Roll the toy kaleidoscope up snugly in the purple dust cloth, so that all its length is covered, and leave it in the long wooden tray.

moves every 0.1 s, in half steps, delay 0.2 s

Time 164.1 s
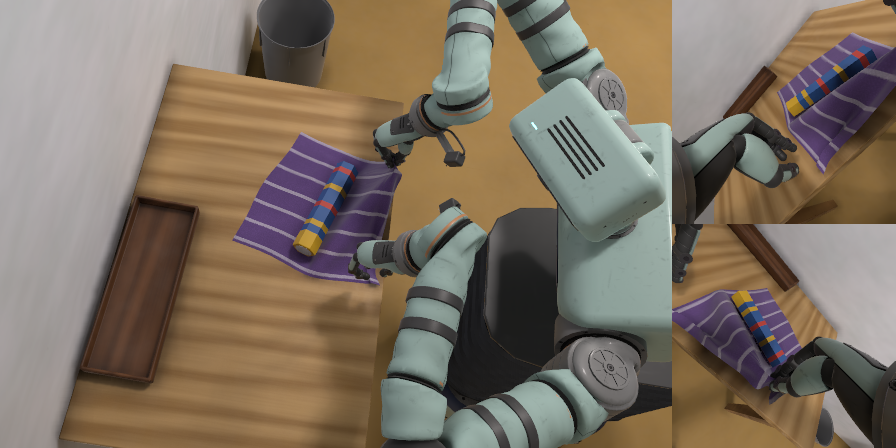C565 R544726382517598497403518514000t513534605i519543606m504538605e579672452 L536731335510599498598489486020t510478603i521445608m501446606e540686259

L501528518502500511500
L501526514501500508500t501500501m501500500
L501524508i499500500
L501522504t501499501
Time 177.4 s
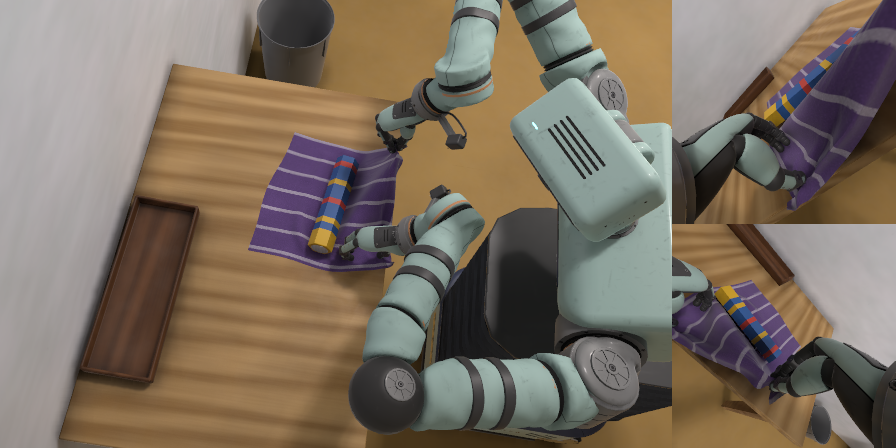C565 R545726389517598497403518514000t513534605i519543606m504538605e585674458 L535747348495600500600505499038t512486605i518435605m504435606e534689280

Lt501495500i500504501m500506500
L502502498
Li500505500m500506499
L500502498500498502500t501494500i500507500m500506500
Li500507500m500506500
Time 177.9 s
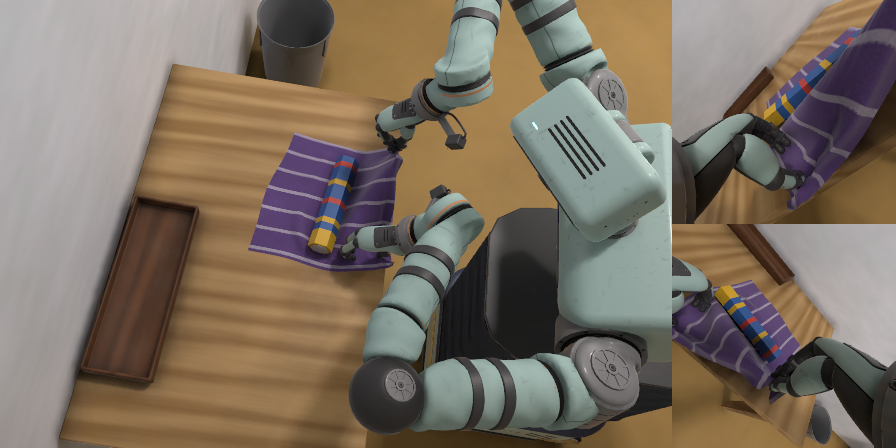C565 R545726389517598497403518514000t513534605i519543606m504538605e584674458 L535747348495600500600505499034t512485605i518438606m504439606e534689280

Li500506500m500505500
Lt500494500i500507500m500506500
Lt500493500i500507500m500506500
Lt500493500i500507500m500506500
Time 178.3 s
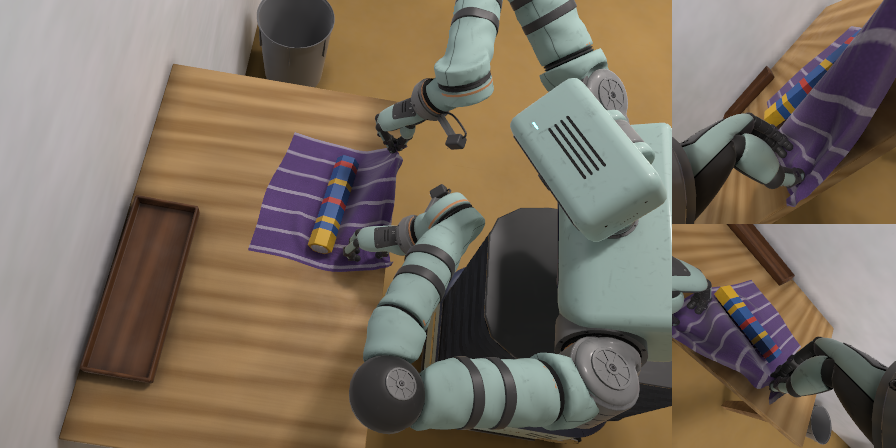C565 R545726389517598497403518514000t513534605i519543606m504538605e584674458 L535747348495600500600505500024t512483605i518445606m504446606e534689280

L500502498t501492499i500508499m500506499
Lt501491499i500508499m500506499
Li500507499m500505500
Lt500494499i500506498m500505500
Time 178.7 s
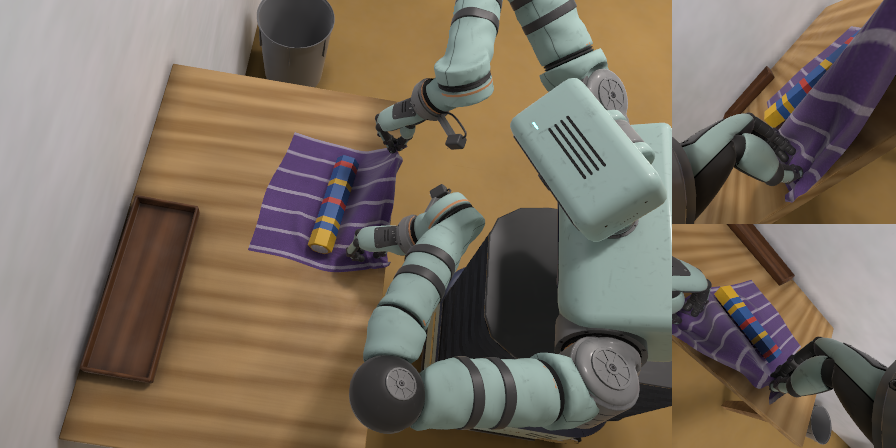C565 R545726389517598497403518514000t513534605i519543606m504538605e584674458 L535747348495600500600505500012t512478605i518453606m504453605e534689280

Lt500494500m500505500
Lm500504500
Lt500494500m500503500
L500504498t500492500
